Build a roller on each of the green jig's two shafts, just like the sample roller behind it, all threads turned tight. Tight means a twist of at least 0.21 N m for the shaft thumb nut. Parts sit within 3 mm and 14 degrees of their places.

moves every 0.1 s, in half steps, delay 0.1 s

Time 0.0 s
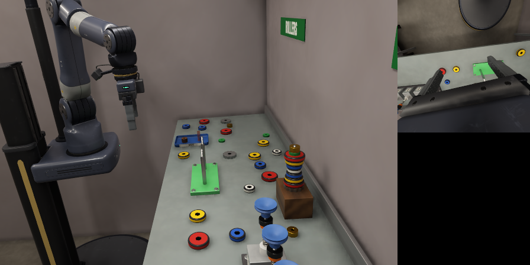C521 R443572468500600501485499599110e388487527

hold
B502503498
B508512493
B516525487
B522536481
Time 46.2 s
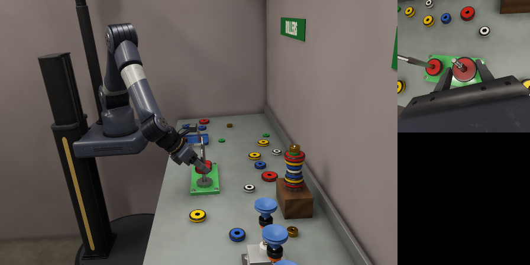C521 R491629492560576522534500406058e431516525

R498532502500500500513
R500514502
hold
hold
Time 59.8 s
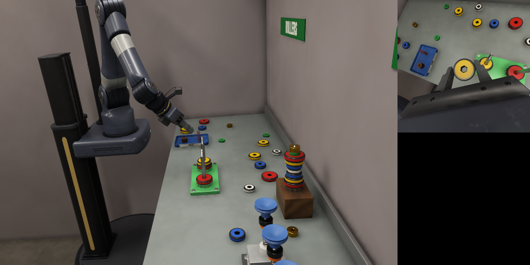C521 R479603531556577532550500413051e418492556

R530460412500514500500
R530478408500514500500
R530498406500514498500
R530514408500512498500
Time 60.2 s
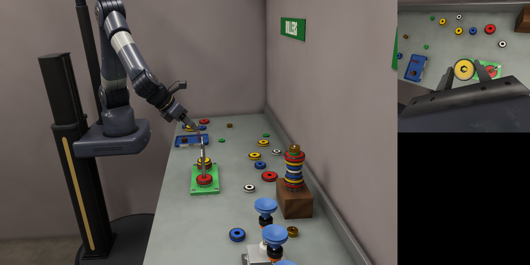C521 R485596511558577526541500409051e418493552

R528520416500512500500
R522518430498510500500
R514518457498506500500
R508518479498504500500
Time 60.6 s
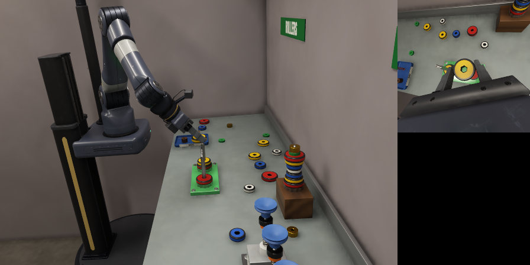C521 R491600494560577522534500406051e423501540

R503512492
hold
hold
hold
hold
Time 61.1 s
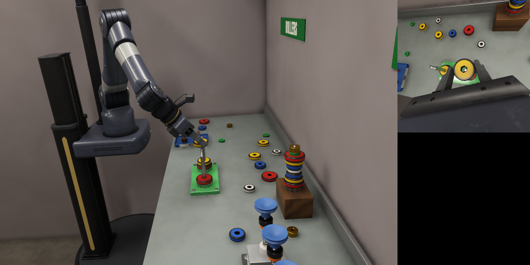C521 R491602492561577521532500405051e424503537

R500512502500496500500
R500526502500492500500
R500538502
R498542502
R498544502
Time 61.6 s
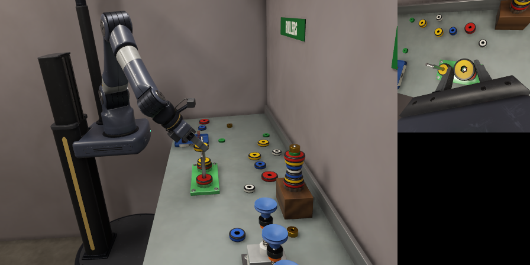C521 R491607492560577523536500407051e426505534

R500544500
R500552500
R498564500
R498566500
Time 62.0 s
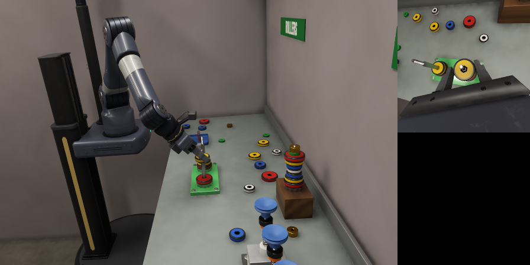C521 R491618492560577523536500407051e429511529

R498564500500500500500
R498548500
R498530500500500500513
R498512500
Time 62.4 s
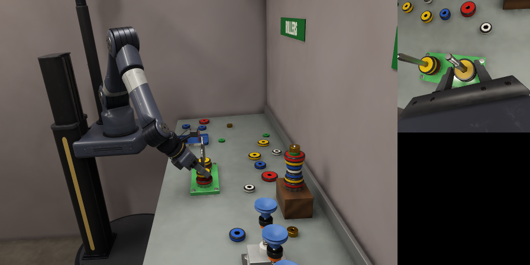C521 R491632492560577523536500407051e432518523

hold
R500500502
hold
hold
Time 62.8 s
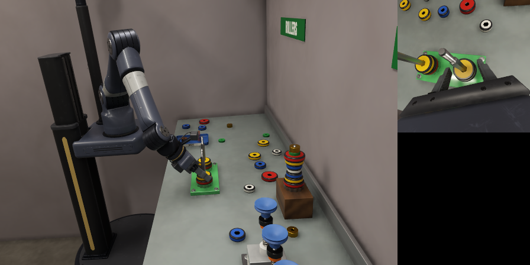C521 R491633492560577523536500407064e432519522

hold
hold
R476492494
R453488486
R429482488500498500500
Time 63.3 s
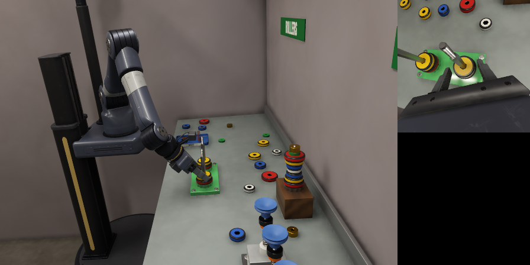C521 R489633491560577523536500407064e431519522

R416476500500496500500
R419472533500492500500
R438474569500486500497
R464478593500484500500
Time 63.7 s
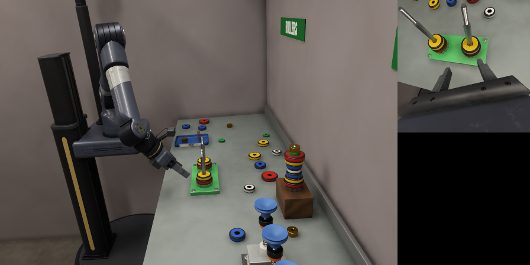C521 R471628495559576526540500408064e422513523

R485482603500484500500
R496484608500484502500
R500484610500486502500
R502484609500486500500
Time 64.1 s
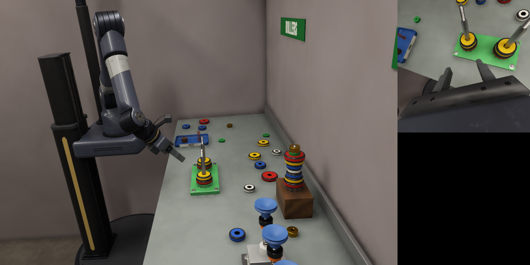C521 R468624517555577532550500414061e420504533

R500486608500484500500
R501486606502484500500
R500488608502486500500
R500490608500486498500
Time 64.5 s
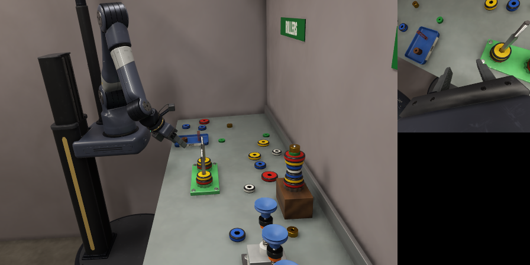C521 R468620541551577538560500420061e422497545

R498494608500484498500
R498496608502484500500
R500498608502486500500
R500502608500486500500
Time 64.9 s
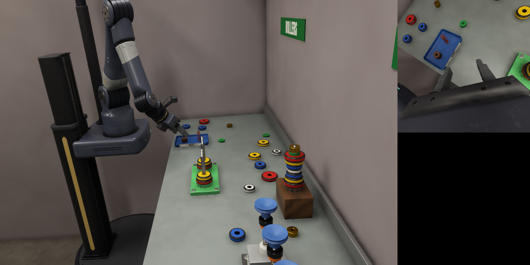C521 R468619565547577544568500427061e424493556

R501504606502486500500
R501506606502484498500
R500508608502484498500
R501510606500486500500
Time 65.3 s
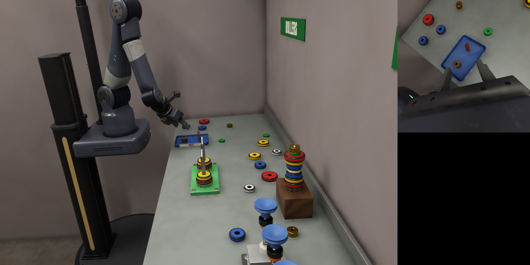C521 R468621588542577549576500435061e429492566

R501512606500486500500
R500516608502486498500
R501516606502486498500
R501516606502486500500
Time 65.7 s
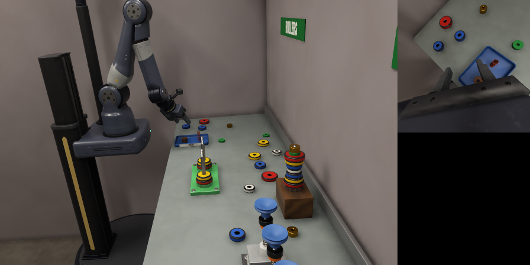C521 R468624612536577553583500444061e438494580

R500514608502484500500
R501514606502484500500
R501514604502486498500
R502514591502488498500
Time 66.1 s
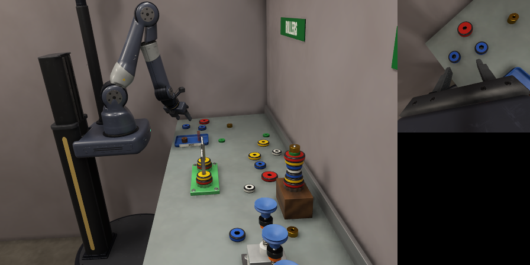C521 R468627635529577556589500454061e443497597

R500510570502490500500
R500506548502494500500
R499502530
R501500516500498500500
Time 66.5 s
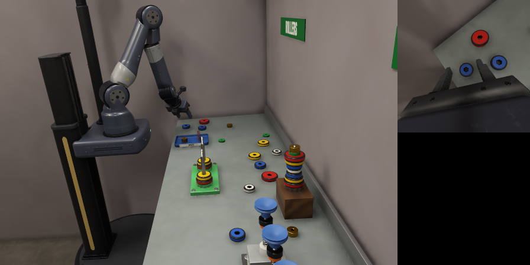C521 R468630648526577558591500459061e444500609

R501500506500498500500
hold
hold
hold
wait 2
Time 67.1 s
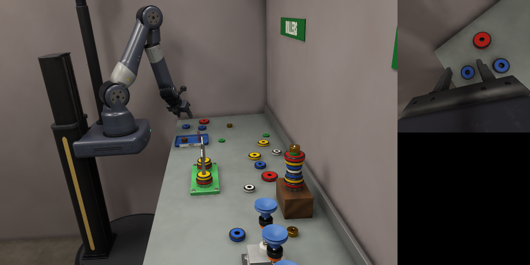C521 R469630650526577559592500460061e444501611

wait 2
R498518496500492500500
R499540494500486500500
R500548496500488500500
R500544498500492500500
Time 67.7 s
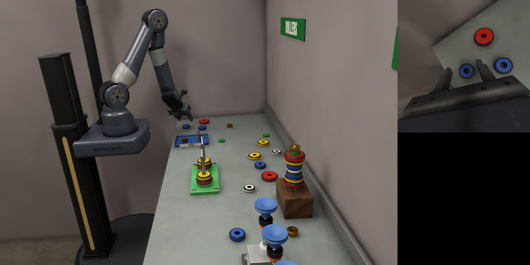C521 R469636650522577560594500466061e449505612

R500536496500496500500
R500528496502498500477
R498516498
R498506500
